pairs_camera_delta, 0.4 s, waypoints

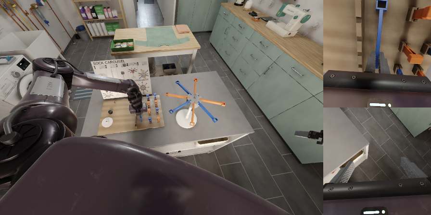R 572 117 383, 40 12 91, 86 29 -42, 110. L -154 58 798, 0 55 84, 99 -12 8, 7. Base. Head 22 57. Camera 1610, 0 -54 -84

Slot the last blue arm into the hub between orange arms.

R: position x=+0 y=+0 z=+0 | L: position x=+46 y=-104 z=-108 rotation rx=+2.2 ry=+9.5 rz=+10.8 grip=-7 | base forward=+0 left=+0 turn_left=+0.0 | head pan=+0.2 tilt=+0.0
